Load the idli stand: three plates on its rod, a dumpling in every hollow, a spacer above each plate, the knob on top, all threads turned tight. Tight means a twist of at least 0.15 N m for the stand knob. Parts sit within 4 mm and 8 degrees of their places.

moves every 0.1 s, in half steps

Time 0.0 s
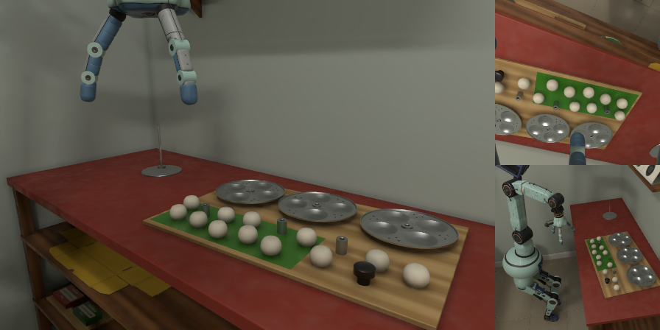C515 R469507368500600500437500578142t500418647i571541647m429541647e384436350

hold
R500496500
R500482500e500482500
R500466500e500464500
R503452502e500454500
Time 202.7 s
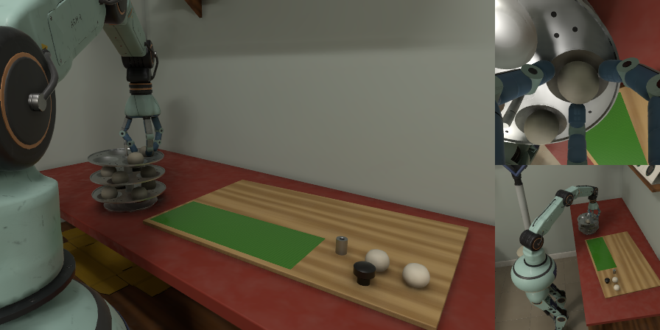C515 R427554497500600500600500497046t500468646i527515646m473515646e434469413

R501488498t500497500i503502500m497502500
R503464497i503502500m497502500
R520454485500502500500
R547462461500504500500
R569472443500508500500
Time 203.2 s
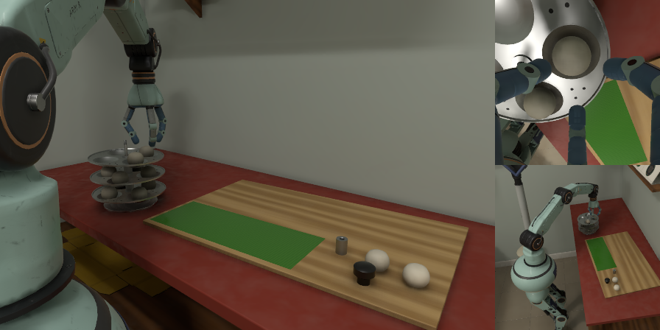C515 R432546493500600501600500496053t500465646i530517646m470517646e437461409

R580478433500510500500
R585484430498510499500
R586488428498508499500
R586494428497508500500
R584500429497510500500
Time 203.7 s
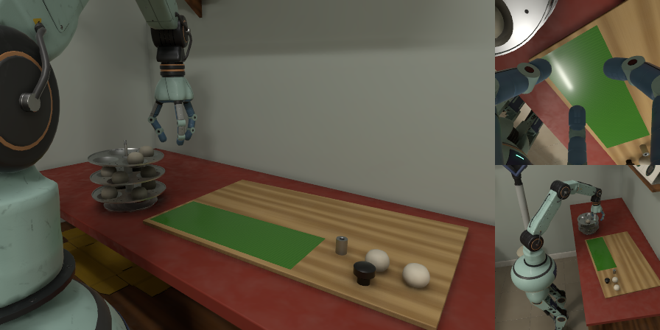C515 R455542474500600501599500487054t500465646i530517646m470517646e449443395

R584506429498510499500
R586508428500510500500
R586512428500510500500
R586516428498510499500
R582520430498510499500
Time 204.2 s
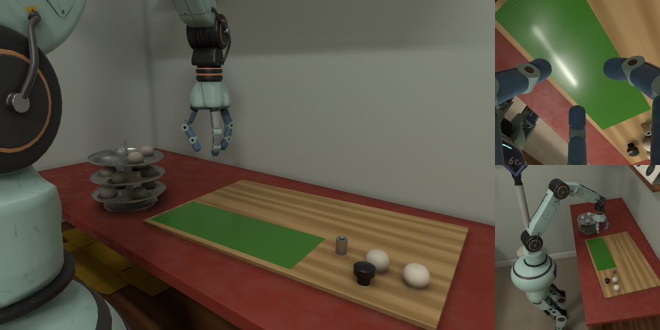C515 R479545455500600501597501477054t500465646i530517646m470517646e459435384

R582524430498508499500
R582528430498508499500
R582530430498510499500
R582532430500510500500
R583534433500510500500
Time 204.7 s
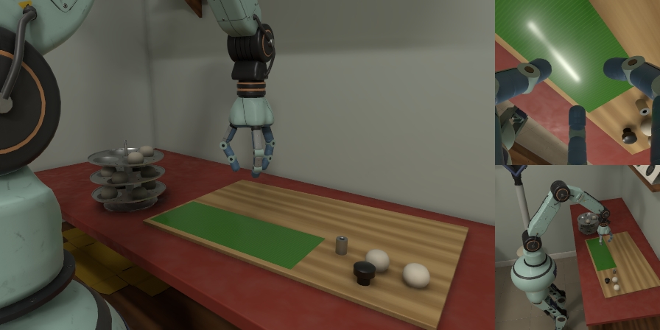C515 R502553437499600501595501469054t500465646i530517646m470517646e470434378

R583536433498510499500
R580534433498510499500
R583532433498510499500
R583532433498510499500
R584530431501510498500
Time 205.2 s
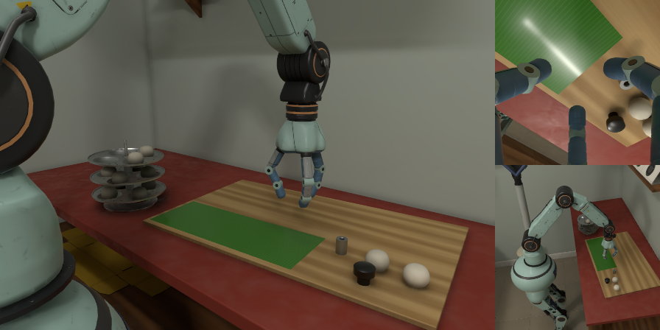C515 R526562419499600500592501460054t500465646i530517646m470517646e483439373

R583526433501508498500
R585522433498508499500
R587518434498510499500
R582514437500510497500
R570510446500506497500
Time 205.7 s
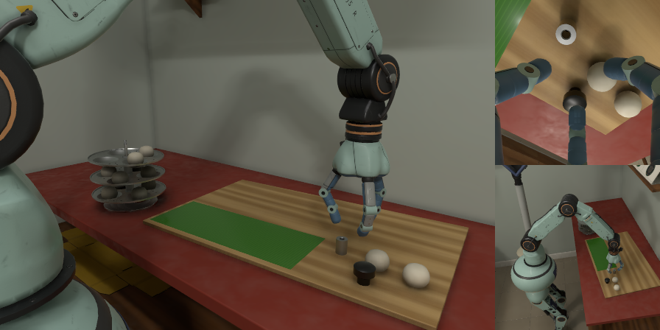C515 R549568401500600501588501452054t500465646i530517646m470517646e496445367

R547506464498504499500
R521502484
hold
hold
hold
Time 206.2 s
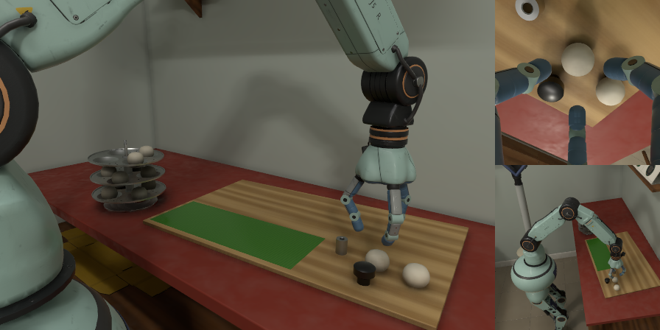C515 R556569396500600500587500450054t500465646i530517646m470517646e500447364

hold
R500522500
R500542500
R502548501
R502544501t500503500i497499500m503499500
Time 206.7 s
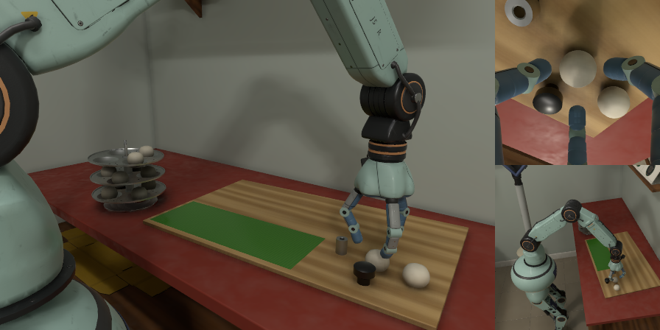C515 R556576396500600500587500450054t500465646i530517646m470517646e502451366

R500536500t500502500i496498499m504498499
R498526499t500502500i497499500m502499500
R500514500t500502500i497498499m503498499
Rt500499501i501501501m499500501
Rt500503499i496498499m504498499
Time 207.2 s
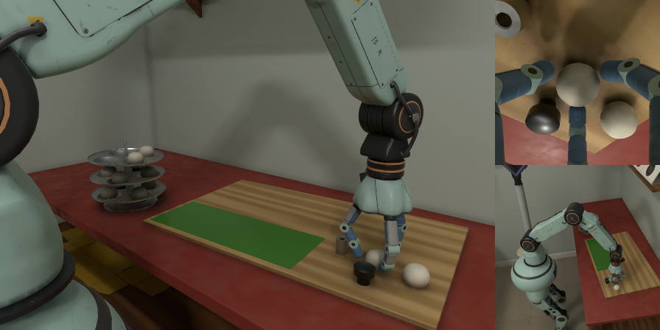C515 R556582396500600500587500450047t500468646i527515646m473515646e505455367

Rt500504501i497498501m503499501
Rt500505500m504498500
Ri497498501m503498501
Rt500505500i496498500m504498500
Rt500505500i495497500m504497500
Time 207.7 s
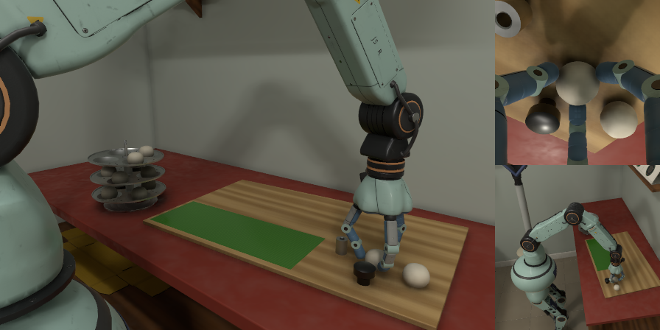C515 R556582396500600500587500450038t500473647i523513647m477514647e505455367

Rt500505500i499500500m501500500
Rt500502499i495497498m504497498
Rt500505497i491495496m509495496
R499498502t500508496i487492494m512492494
R489480507502498501500i488493495
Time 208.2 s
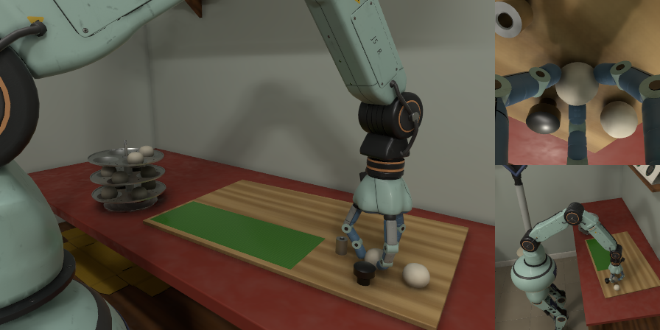C515 R555581396500600500587500450034t500475646i521512646m478512646e504455367

R476462514502496501500i489494495m511494496
R450456529500492500500m511495496
R426458543500488500500
R416460550500486500500t500505498i493496497m507498498
R413464550499486502500i492495496m508498497
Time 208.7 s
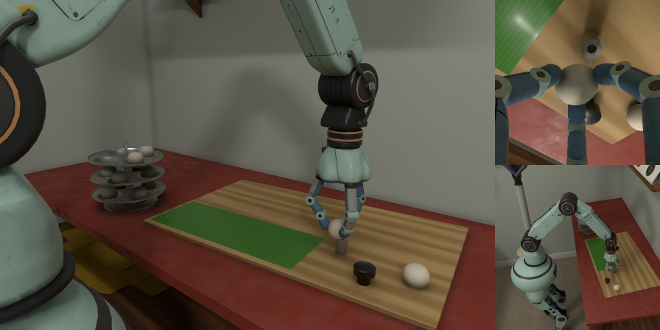C515 R538570406500600500591500459032t500476646i521512646m479511646e493444369

R413466550499486502500t500506498i491494496m509497497
R413466550499486502500t500507497i489494495m510496496
R410466551500486503500
R407468551502486501500
R410468551500486500500
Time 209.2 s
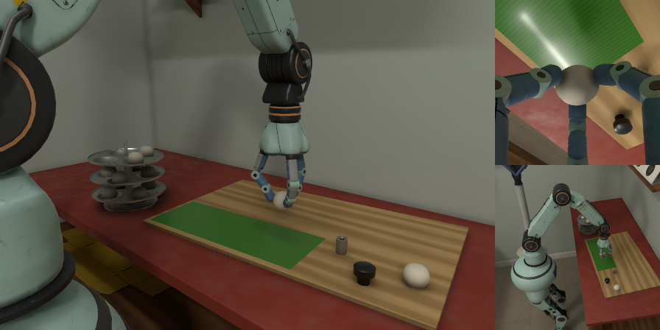C515 R513561420501600500596500472032t500476645i521512646m480512646e477435373

R408468549499486502500t500505498i491494496m507497497
R410470548500486503500t500506498m509496497
R410472548502486501500i490493496
R410472548502486501500i490494496
R408472547500484503500t500505498i491495496m507497497
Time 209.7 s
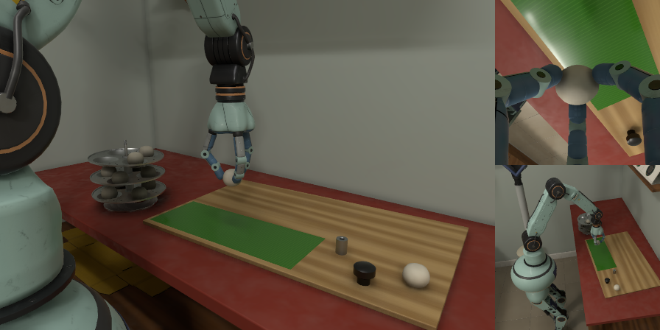C515 R487553432500600500599500485031t500476646i521511646m480511646e464430375

R407472548499484502500t500506498i490495496m508497497
R407474548500486500500t500507498i490494496
R407478545502486501500m509496497
R404478546500486503500
R404480546500486503500
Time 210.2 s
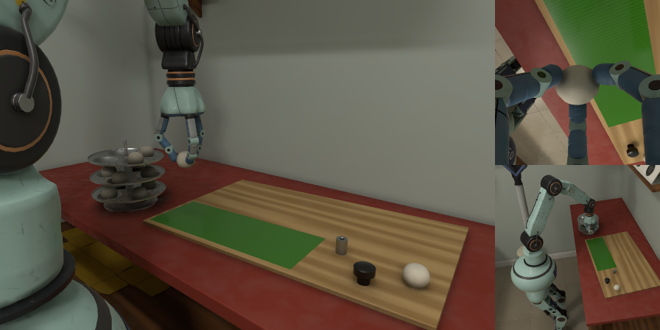C515 R461546444500600500600500499031t500476646i521512646m480512646e452428377

R404484548502486501500
R406490550500486500500
R407492551499486502500t500505498i490495496m507497497
R406494555500486503500i492495496m506497497
R411496556502486501500t500504499i492496497
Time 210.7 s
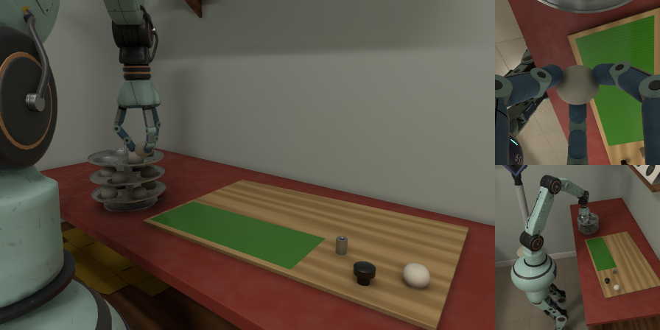C515 R435543458500600499599500513031t500476646i521512646m480512646e441432385

R412498560502484501500t500505498i491495496m507497497
R413500563502484501500t500504498i493496497m506498498
R413500566502486501500t500506498i492495497m507497498
R416498566502488501500i490495496m508496497
R428498557500488500500i492495497m507497497
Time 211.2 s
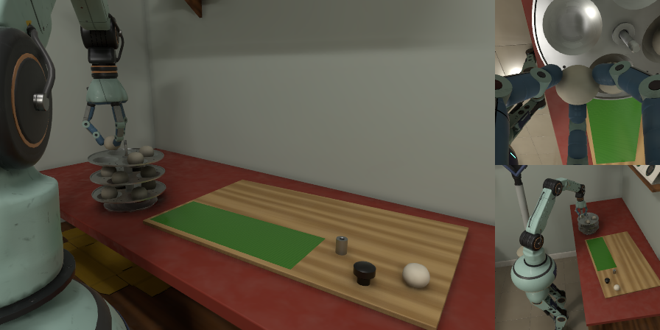C515 R411543475500600500597500526031t500476646i521512646m480512646e430444396

R444498544500490500500t500504498i493496497m506497497
R467500525m505498498
hold
R500500500
R502498501502500501500t500504499
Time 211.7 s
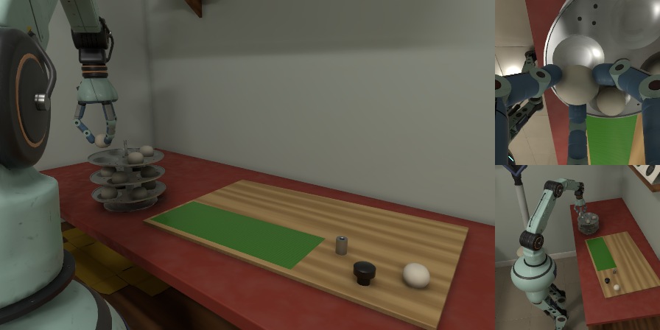C515 R405542479500600500596500529032t500476646i521512646m480512646e425450400

R502504501
R499528502
R497552503
R499556502
R500542500t500504499i495497499m504498499
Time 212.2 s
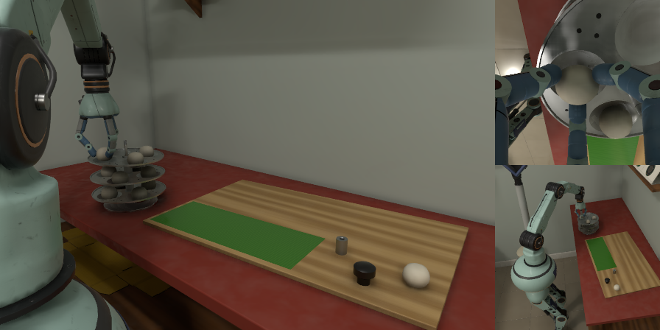C515 R404552480500600500596500529032t500475646i521512646m480512646e425453403

R500520500502500501500t500501500i498499500m501499500
Rt500499500i501501500m499501500
R500500500t500497500i503501500m497502500
Rt500495500i504502500m496503500
Rt500494500i505503500m494503500
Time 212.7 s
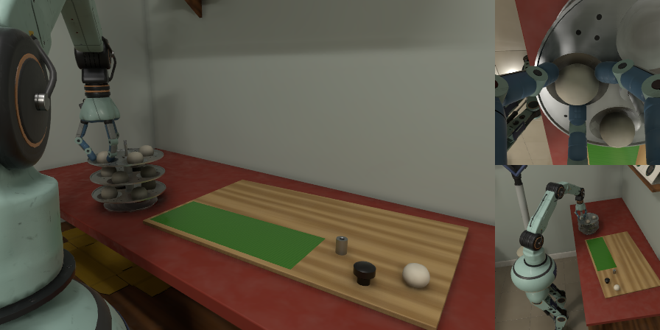C515 R404554480499600500596501529040t500471646i524513647m476514646e425454404

Rt500496500
hold
R500496500t500496500i504503500m496502500
R501476498
R506456492
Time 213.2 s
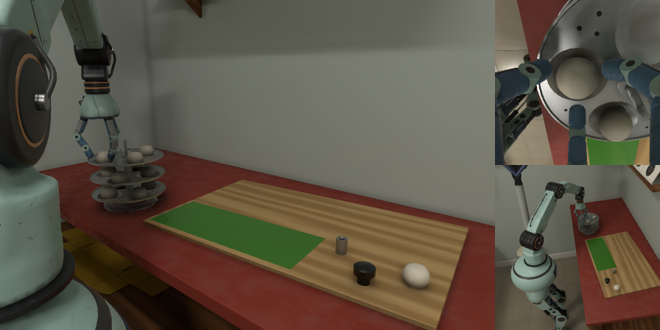C515 R405550479499600500596501529052t500466646i529517646m470517646e425453403

R522454469500504500500
R543464444500508500500
R560472433500510500500
R571480429498512499500
R576488428498512499500
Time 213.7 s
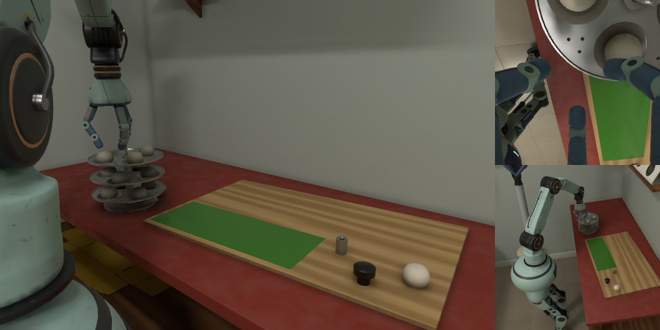C515 R419542464499600501598500521054t500465646i530517646m470517646e432438391

R581492432497512500500
R583496436497512500500
R586502438498512499500
R588506440498512499500
R588508442498512499500
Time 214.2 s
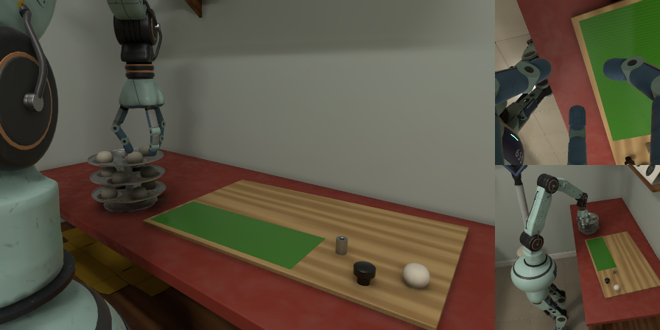C515 R443543447499600501600501510054t500465646i530517646m470517646e443428378

R589512444498512499500
R590514447500512500500
R590516449500512500500
R592518451498512499500
R593520452498512499500
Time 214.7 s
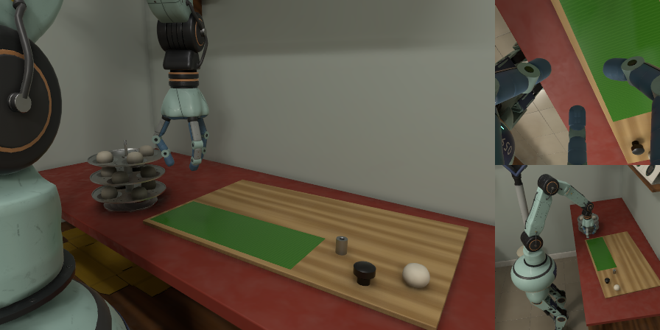C515 R469547433499600501600501498054t500465646i530517646m470517646e453425371

R592520453498512499500
R593522455500512497500
R592522456500512497500
R592522456498512499500
R593524455498512499500
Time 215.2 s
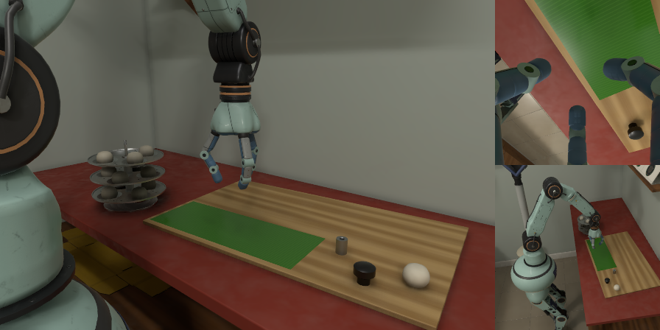C515 R495553421499600501599501487054t500465646i530517646m470517646e464427369

R594524457500512497500
R594526457500512497500
R592524456500512500500
R592524456500512500500
R592524456500512497500
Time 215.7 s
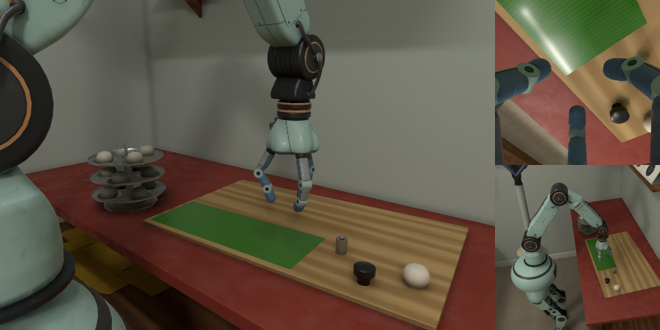C515 R521560409499600501597502475054t500465646i530517646m470517646e478432368

R593524455500512497500
R592522453498512499500
R592522451498514499500
R591520448500514497500
R590518447500512497500
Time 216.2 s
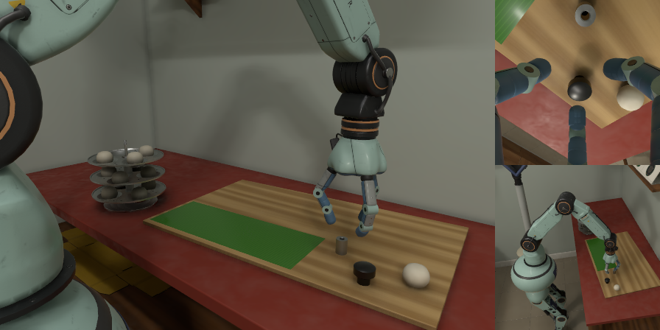C515 R546566396499600501593501464054t500465646i530517646m470517646e493441364

R590514447500512500500
R587512447500512500500
R576510451500510497500
R561508459500506497500
R532504477
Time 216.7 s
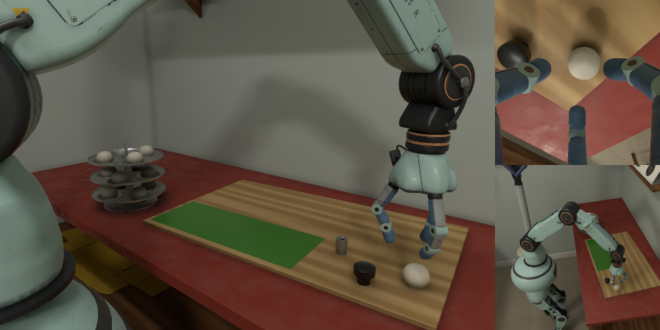C515 R566569384499600501590501456054t500465646i530517646m470517646e505449358

hold
hold
hold
R504520501498502499500
R506542499
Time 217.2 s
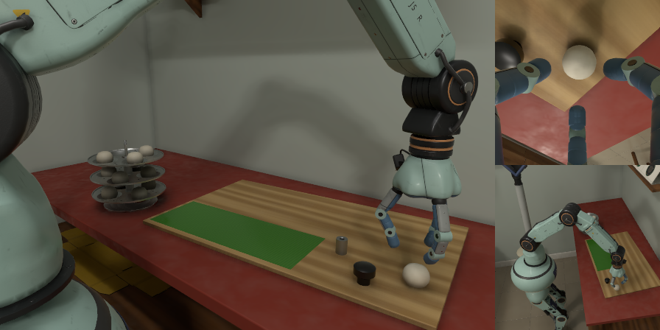C515 R567572384500600500589500455054t500465646i530517646m470517646e506451358

R504550501
R502544501
R498536499t500503499i495497499m505498499
R498526499t500503500i498499500m503499500
R500516500i496498499m504498499
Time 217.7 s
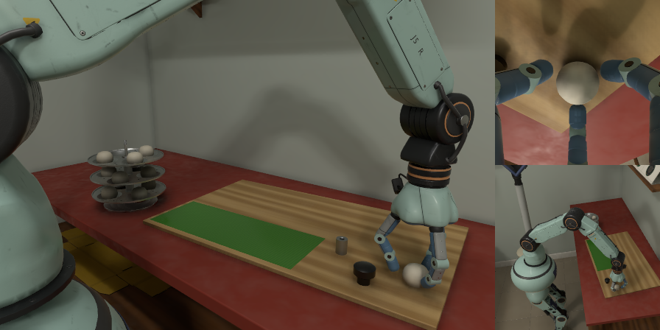C515 R567582384500600500589500455048t500467646i527516646m473516646e510457360

Ri500500501m500500501
Rt500502499i496498499m503498499
Rt500504501i497498501m503498501
Rt500504500i496498500
Rt500503501i497498501m503498501
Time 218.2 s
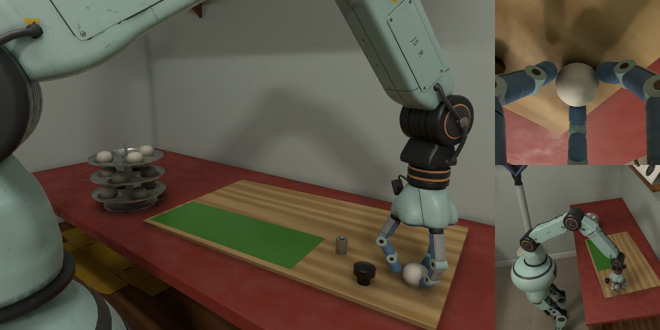C515 R568582384500600500589500455040t500471647i524514646m476514647e511458360

Rt500505500i496498500m504497500
Ri496498500m505497500
Rt500505500i498499500m501499500
Rt500503499i496497498m505497498
Rt500506497i491495496m509495496
R499496502t500508496i488493494m513493494
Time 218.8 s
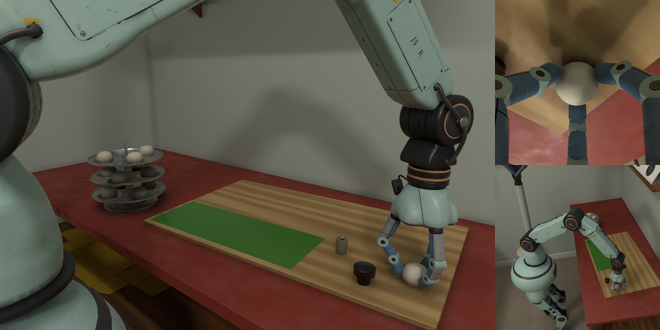C515 R568582384500600500589500455035t500474647i522512647m478513647e510458360

R492478507500498500500
R479460516498496499500
R454456535500492500500
R433458554500486500500i489494496m511494496
R422464565499482502500t500504499i493496498m507497498
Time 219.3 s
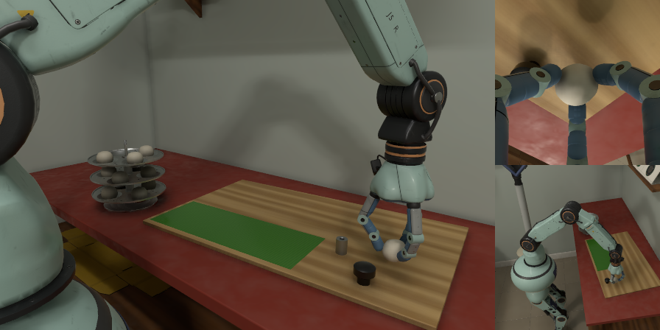C515 R558573391501600500592499461032t500475646i521512646m479512646e502449363

R417470567499482502500t500505498i491496497m508496497
R417472567500484500500t500506498i490495496m509496496
R420472567502484501500i491496496m508497497
R420474567500484503500t500504498i493496497m507498497
R419474568499484502500t500505498i492495496m508497497
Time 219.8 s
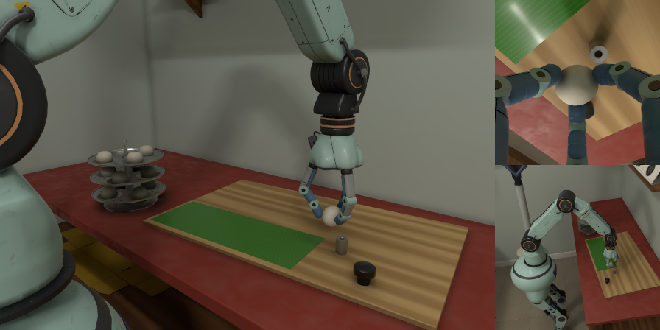C515 R535565409501600500597499476032t500476646i521512646m479512646e488440370

R418474570500484500500i492496497m507497497
R418476570502484501500t500504499i493496497m506497498
R421476569500484503500i492496497m507497497
R422474571500482503500t500506498i491496497m508496497
R421476569502482501500i490495496m509496496
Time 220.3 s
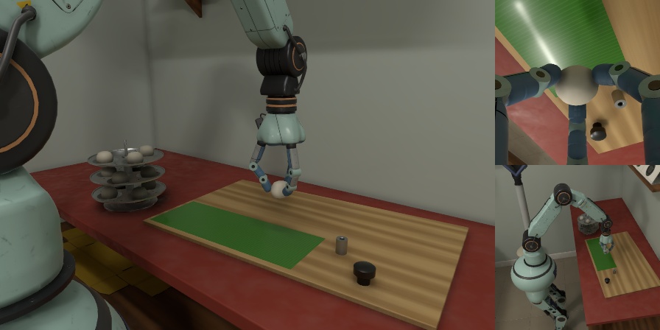C515 R513558428501600499600499492032t500475646i520511646m480512646e475436376

R421476569502484501500t500507497m510496496
R419476571500484500500t500506498i491495496m509496497
R422476571500484500500t500507498i490495496
R422476571502484501500t500504499i493496497m506497498
R419476571500484503500
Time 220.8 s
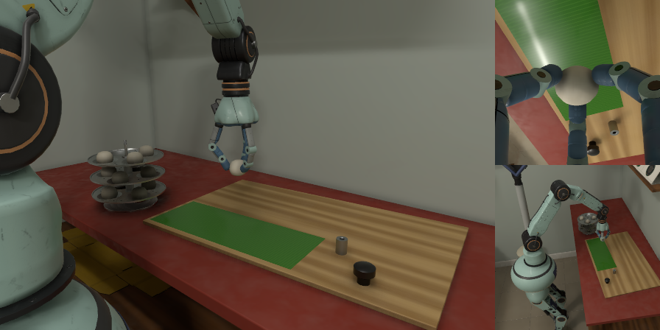C515 R490551447501600500600499508031t500476646i520512646m480512646e464436383

R419476571500482503500m507497497
R421476572502482501500
R421476572502484501500
R421476569500484500500
R418478570500484500500
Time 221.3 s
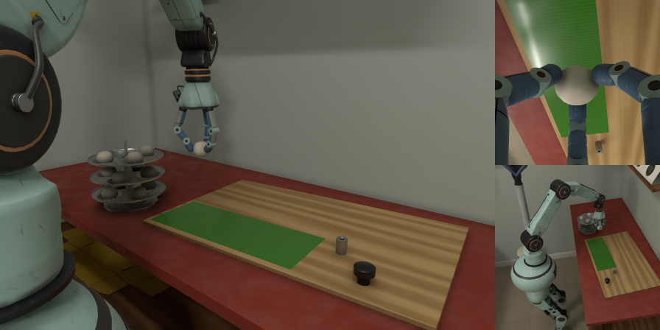C515 R468544466501600499597499524031t500476646i520511646m480512646e454440391

R418478570502484501500
R417480567502484501500
R416482566502482501500t500506498i491496497m508496497
R413486563500482500500i490495496m509496496
R411492559500484500500i491496497m508496497
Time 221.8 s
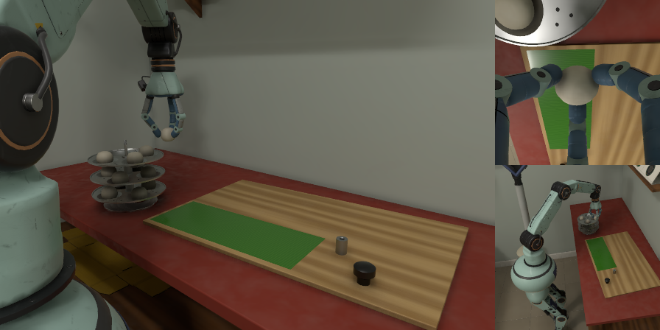C515 R444539483501600500592499539031t500476646i520512646m480512646e443449401

R405498557502484501500i490495496m509496497
R404502551502484501500i492496497m507496497
R401510546502484501500i492496496m508495496
R400516540500484500500t500507497m509493495
R412516532500486500500m509493496
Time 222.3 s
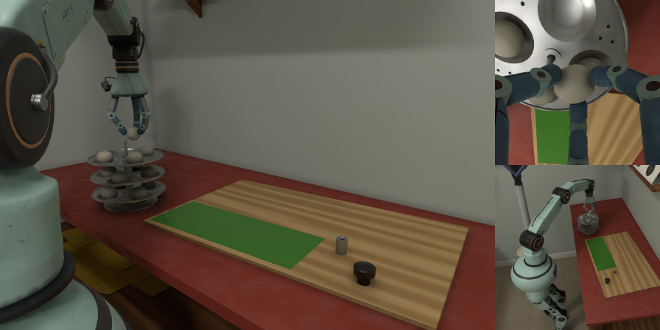C515 R417540496501600499585500552030t500476646i518510645m480512646e429466411

R429514525502490501500
R462508513502494501500
R489504504
hold
hold
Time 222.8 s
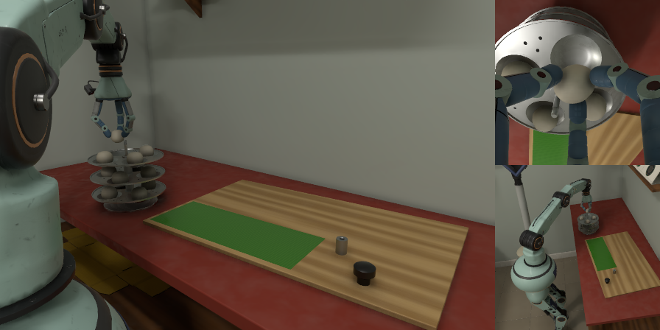C515 R407542499500600500582500557030t500476646i518511645m480512646e424475414

R500512500500494500500
R498526499500486500500
R498536499500486503500
R501540498500492503500i493496497m508493496
R501536498500496500500
